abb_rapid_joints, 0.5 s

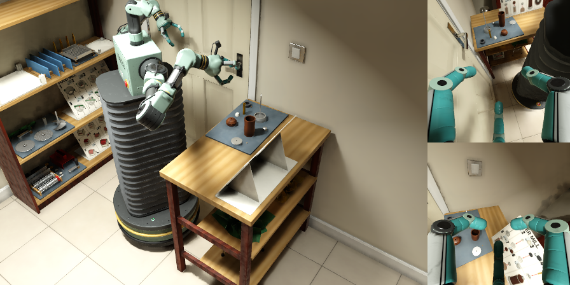R joints 83 114 -37 140 -109 75 -57, 332 -437 1286, 90 -3 -44, -15 -96 -23, 45, tips 0 -31 133, 26 15 132, -26 15 132. L joints 5 67 35 135 -92 106 -120, 301 275 1131, 26 -72 -64, -79 -54 29, 90, tips 0 53 147, 46 -26 147, -46 -26 147. Torso joints 388. Base. Camera -384 -1853 2183, 31 71 -63, 91 -41 -2
T_ROB_R: MoveAbsJ [82.9,114.3,-36.7,140.0,-109.1,74.7,-56.8], vmax, fine, tool0;
T_ROB_R: g_MoveTo 45.0;
T_ROB_R: Set_thumb [0.0,-30.8,132.8];
T_ROB_R: Set_index [26.4,15.0,132.5];
T_ROB_R: Set_middle [-26.4,15.0,132.5];
T_ROB_L: MoveAbsJ [5.0,66.5,34.5,135.3,-92.1,105.8,-120.4], vmax, fine, tool0;
T_ROB_L: g_MoveTo 89.8;
T_ROB_L: Set_thumb [0.0,53.2,146.9];
T_ROB_L: Set_index [45.9,-26.4,146.9];
T_ROB_L: Set_middle [-45.7,-26.1,146.9];
Set_torso [387.9];
Set_base [0.0,0.0,0.0];

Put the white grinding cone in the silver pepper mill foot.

T_ROB_R: MoveAbsJ [85.6,99.6,-46.2,133.1,-110.6,82.5,-28.2], vmax, fine, tool0;
T_ROB_R: g_MoveTo 45.7;
T_ROB_R: Set_thumb [0.0,-30.8,132.7];
T_ROB_R: Set_index [26.7,15.1,132.6];
T_ROB_R: Set_middle [-26.7,15.1,132.6];
T_ROB_L: MoveAbsJ [5.1,66.5,34.6,135.3,-92.1,105.8,-120.4], vmax, fine, tool0;
T_ROB_L: g_MoveTo 89.9;
T_ROB_L: Set_thumb [0.0,53.1,146.1];
T_ROB_L: Set_index [46.2,-26.7,147.1];
T_ROB_L: Set_middle [-46.0,-26.1,147.1];
Set_base [0.2,0.0,0.0];
